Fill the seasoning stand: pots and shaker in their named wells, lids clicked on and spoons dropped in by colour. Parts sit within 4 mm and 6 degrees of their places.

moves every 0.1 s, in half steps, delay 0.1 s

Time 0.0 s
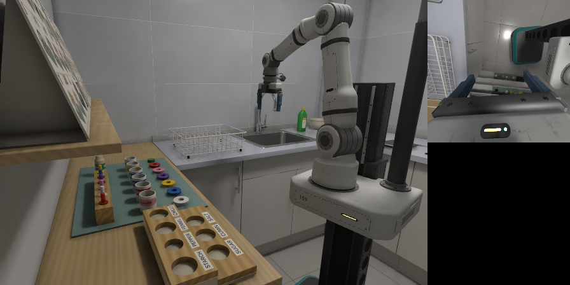C515 R567539560500600500562500422110e599452477

hold
R481500489500498500500
R452500472500494500500
R426500452500488500500
R414500438500486500500
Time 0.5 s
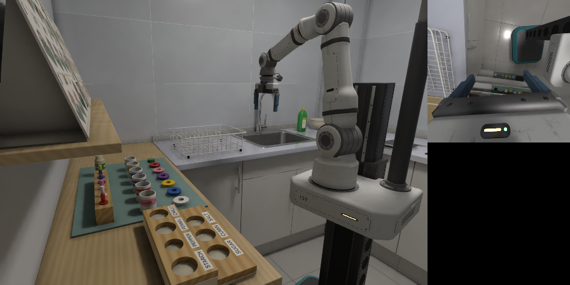C515 R559539555501600500566499424110e598452475

R411500432500486500500
R413498426499486502500
R417498419499486502500
R421500414499486502500
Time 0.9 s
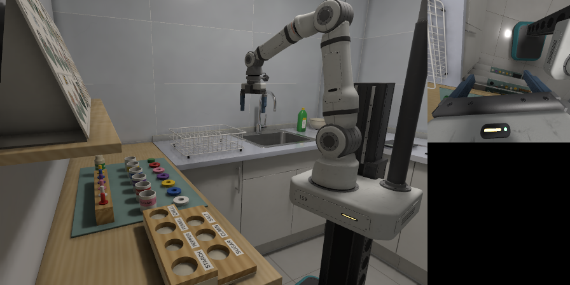C515 R541539540501600500573499432110e596452471

R426500410499484502500
R431500406499484502500
R439500402500486500500
R443500400500486500500
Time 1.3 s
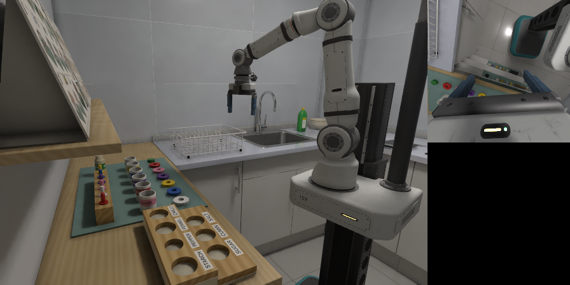C515 R527539520501600501580500440110e596451466

R448498396499486502500
R454498393497486501500
R463500392497484501500
R467500390499484502500
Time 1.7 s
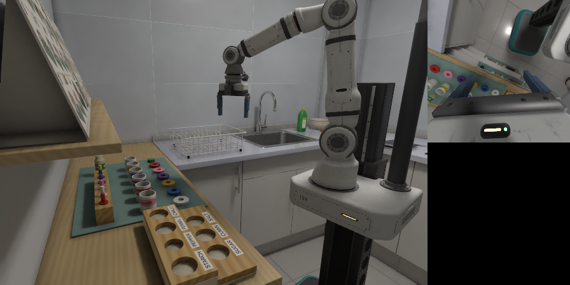C515 R517539498501600500586500449110e597451462

R473500387499486502500
R480498384497486501500
R487500384497486501500
R492500385498486499500
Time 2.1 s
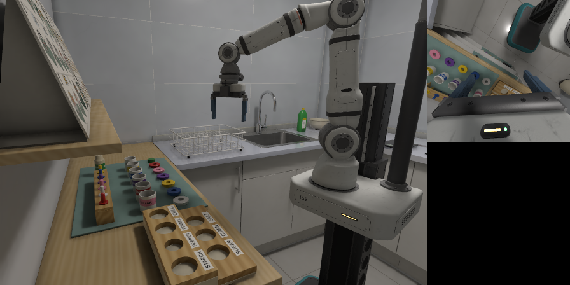C515 R513539475500600500591500458110e600451459

R500500384500484500500
R506500385499484502500
R513500385497486501500
R518498386498486499500
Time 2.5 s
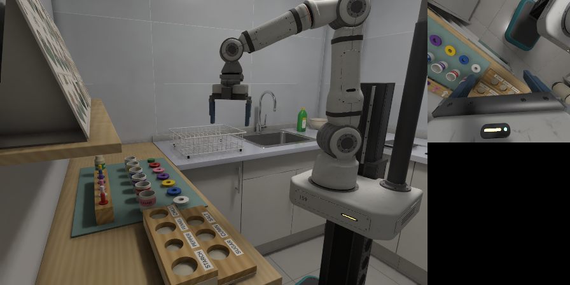C515 R514539451500600501595500468110e602450458

R521500398498486499500
R521500417497488501500
R516498448
R508498478498498499500
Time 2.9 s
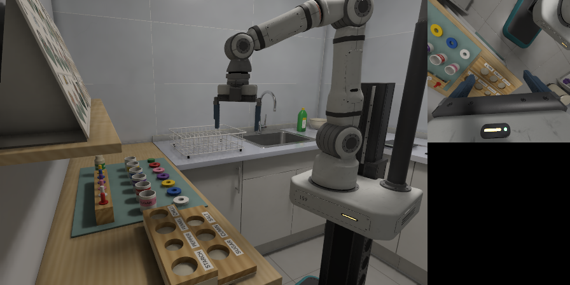C515 R518539434500600500597500476110e603450457

R501500496
hold
hold
B500500498
B500500494
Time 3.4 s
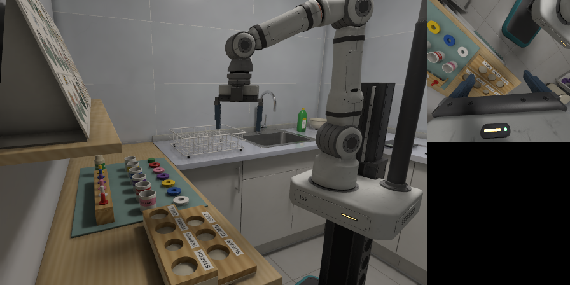C515 R518539433500600500597500476110e603450457

B500500487
B500500477
B500500468
R499500502 B500500458
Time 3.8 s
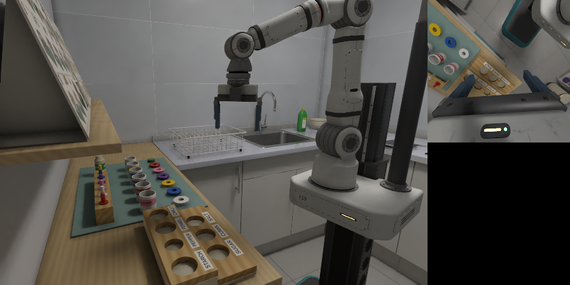C515 R517539436500600500596500473110e602450457

B500500450
B500500442
B500499434
R502500501 B500499426
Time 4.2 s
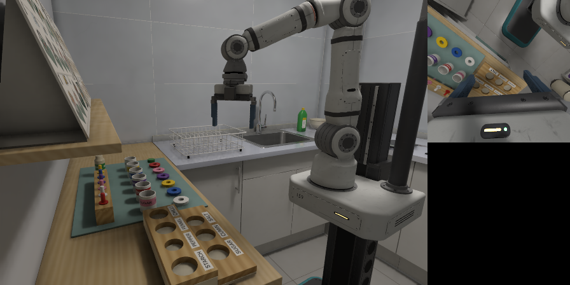C515 R514538448500600500593500462110e601450459

B500499419
B500499413
R502500501 B500498405
B500498398
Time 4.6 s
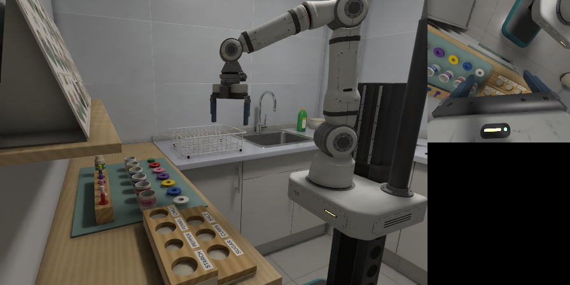C515 R513538463500600500586500450110e601450461

R499500502 B500499392
B500497387
R498500503500502500500 B500497383
R499502502 B498499379
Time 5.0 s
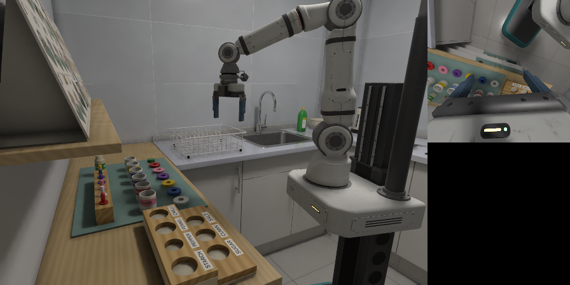C515 R514539489501600499571499430110e600450465

B500496378
B501493382
B498497385
B499496382
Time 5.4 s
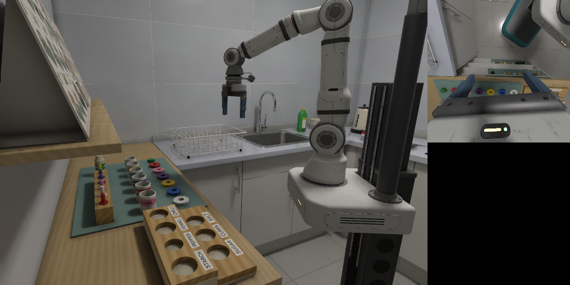C515 R525539515501600499549499413110e600450469

B503491389
B500495394
B499497393
B501492397
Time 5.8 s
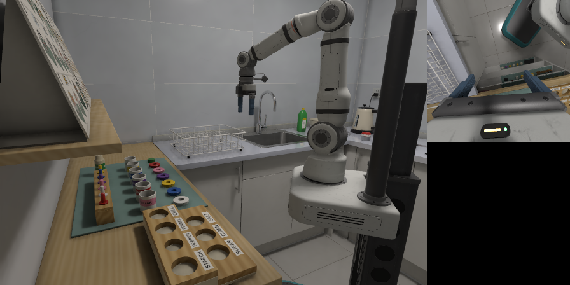C515 R541538536500600500524500403110e601450474

B500492397
B497496398
R504490481 B500491402
B502488410
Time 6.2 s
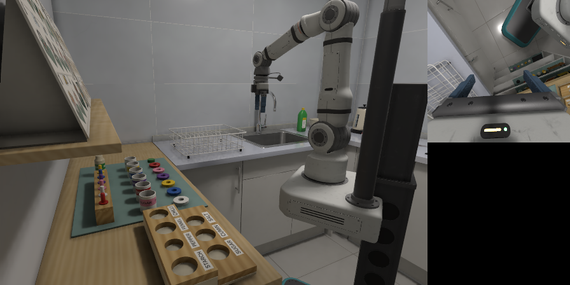C515 R557538550500600501503501400110e602450476

B498493418
B498492417
R499496494 B500487428
B497490433
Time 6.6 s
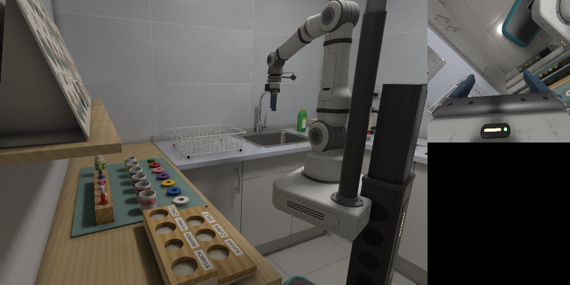C515 R577539566500600500481499402110e605450482

R497498493 B496491435
B497488442
B496487446
R501502503500498500500 B495489450
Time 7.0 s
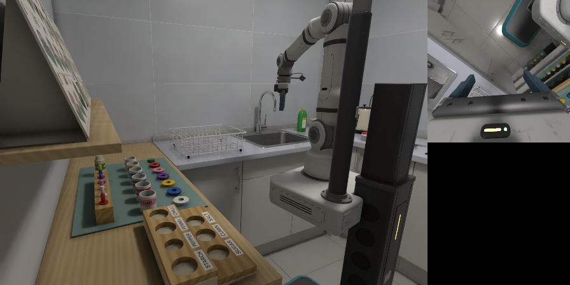C515 R588539570500600499470499405110e606450483

B496487454
B497486462
R500504507 B497487470
B498487478
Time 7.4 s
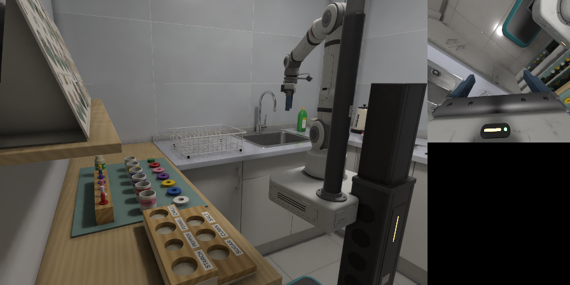C515 R597539571500600500462500408110e607450483

B500486489
R499502502 B503486500
B507487515
B513487534
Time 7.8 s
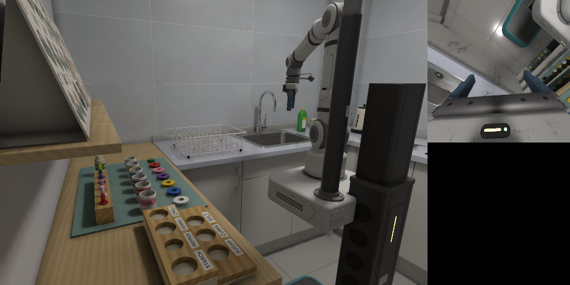C515 R597539572500600500460500408110e607450484

B518488555
R498500503 B522489578
R496500499 B526490597
B529492613
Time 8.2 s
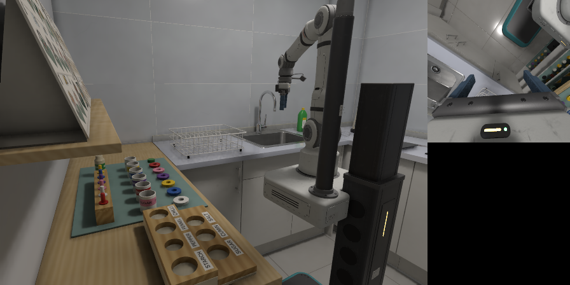C515 R585539578500600500467500405110e601450491

R497500501 B533494624
R496500502500498500500 B535495634
R500500500 B536497639
B537500645
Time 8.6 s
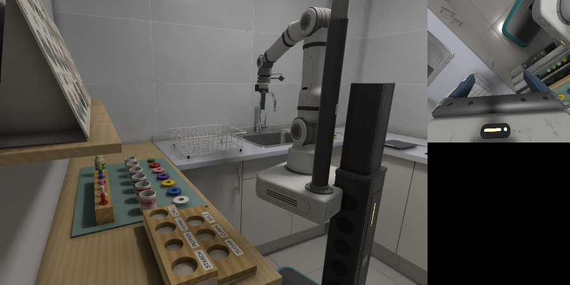C515 R556539582500600500488500401110e589450500

B536501644
B535503641
B536507630
B533507618
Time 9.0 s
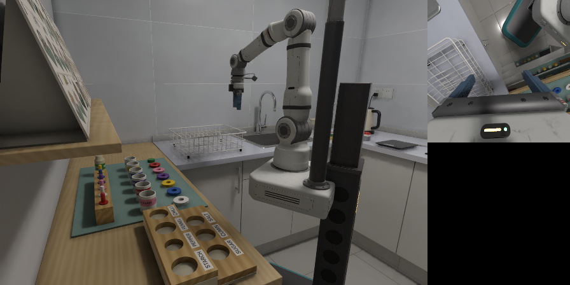C515 R519539575500600500515500401110e574450506

B528506608
B529511588
B526513563
R495502497 B518508543
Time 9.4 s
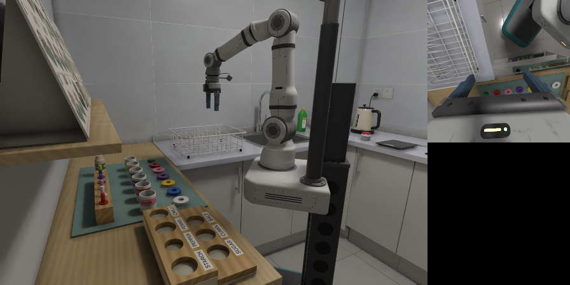C515 R490539560501600500539500408110e562450508

R516496511499502502500 B513510529
B508513510
R495502497
hold
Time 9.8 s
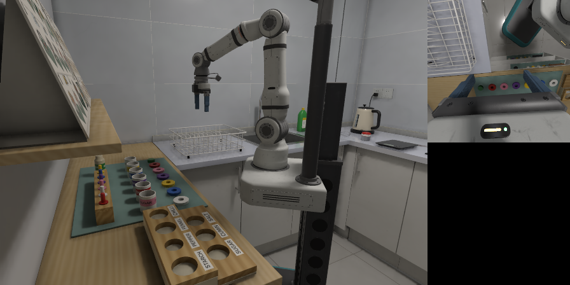C515 R484539558500600500544500410110e558450508

hold
hold
hold
hold
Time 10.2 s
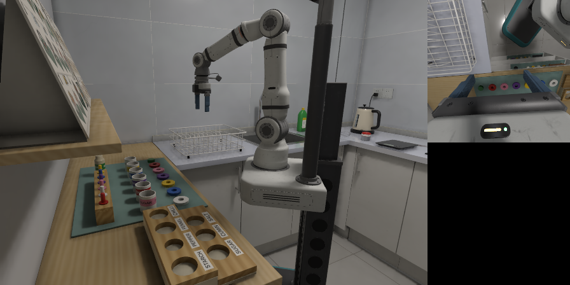C515 R485539558500600500544500410110e558450508

hold
hold
hold
hold
hold
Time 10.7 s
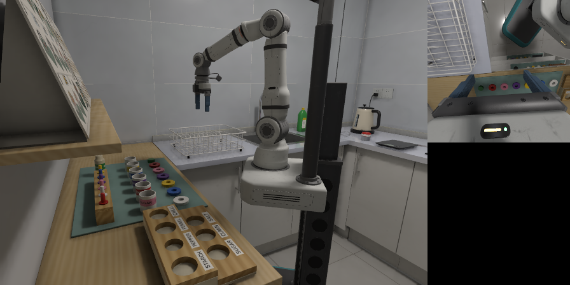C515 R485539558500600500544500410110e558450508

R477500487 B500500500
R453502473500500500460
R427504457
R414506448
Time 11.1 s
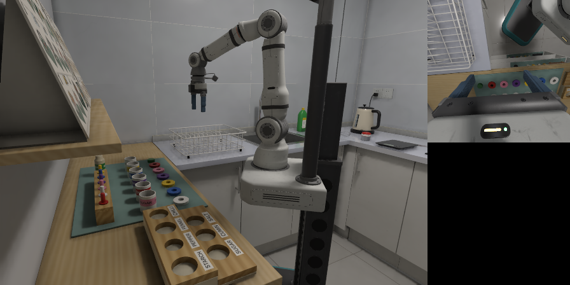C515 R476539553500600500544500410105e553451510

R409504442
R404506442
R404504442499498502500
R404504442
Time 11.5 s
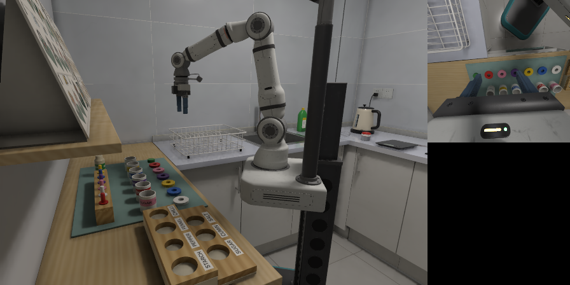C515 R457540541500600500544500410070e541452513

R404504442
R404506442
R403506443500498500500
R405504444
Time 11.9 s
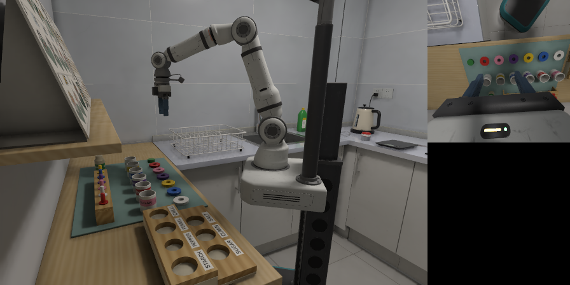C515 R437541529500600500545500411070e525457513

R406504443
R406506443
R408506444
R414506448
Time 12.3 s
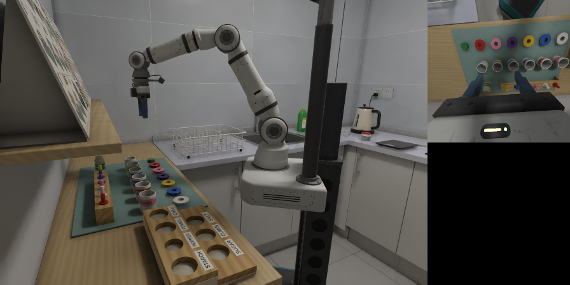C515 R420542518501600501545500411070e512463511

R433502459
R454502471
R477500487
hold
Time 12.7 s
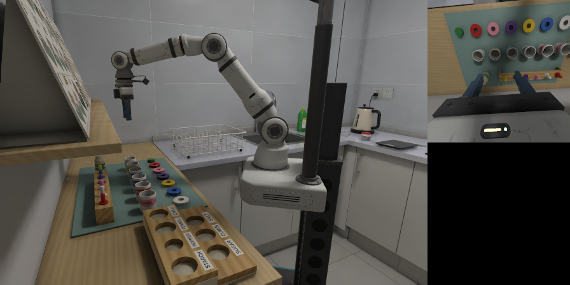C515 R407543510500600501545500411070e499472508

hold
hold
hold
hold
R500502500
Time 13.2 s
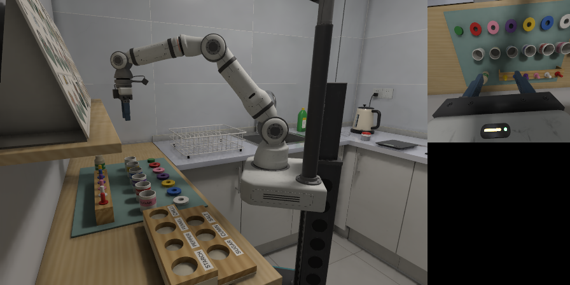C515 R407543511500600500545500411070e499472508

R501510498e500510500
R501522498e500524500
R500534500e500538500
R500544500e500544500
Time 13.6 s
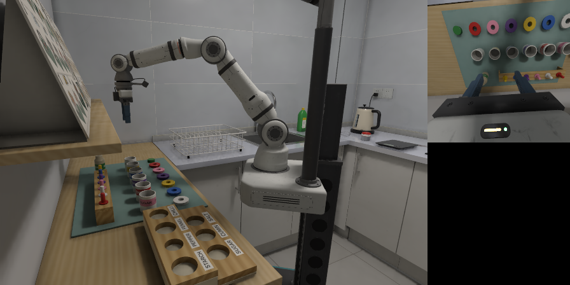C515 R407546510500600500545500411070e499474508

R500554500e499546502
R500552500e499544502
R500546500e499542502
R500542500e500542500
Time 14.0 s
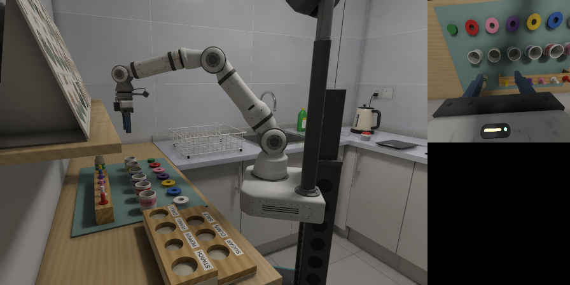C515 R407558510500600500545500411070e499485508

R500542500e500542500
R500540500e500542500
R502540501e500542500
R502540501e500542500
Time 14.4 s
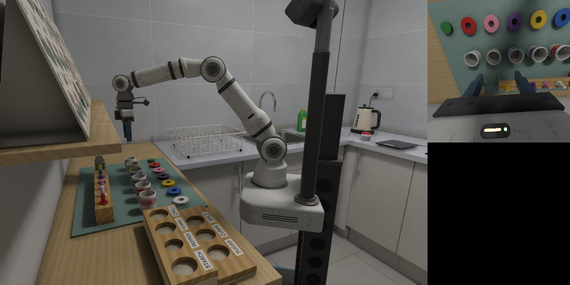C515 R407567510500600500545500411070e499494508

R500542500e500542500
R500540500e500542500
R501542498e500542500
R500538500e500542500
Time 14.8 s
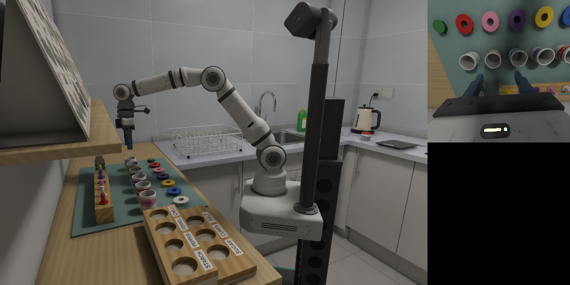C515 R407575510500600500545500411070e499501508

R500540500e500542500
R500542500e500542500
R500542500e500542500
R500534500e502542501
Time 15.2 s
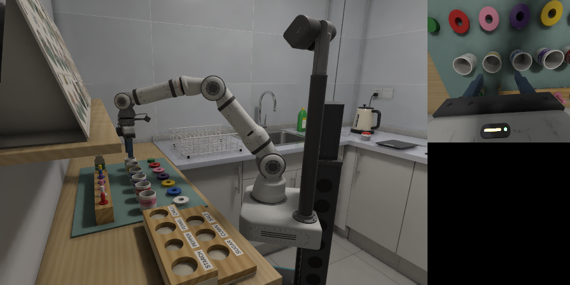C515 R407585510500600500545500411070e499512508

R500524500e502538501
R500512500e502522501
hold
hold
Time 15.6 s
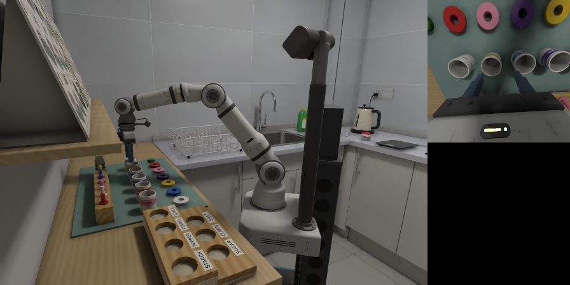C515 R406588510500600500545500411070e499517508

hold
hold
R505514521
R509526540500502500500
R508532535
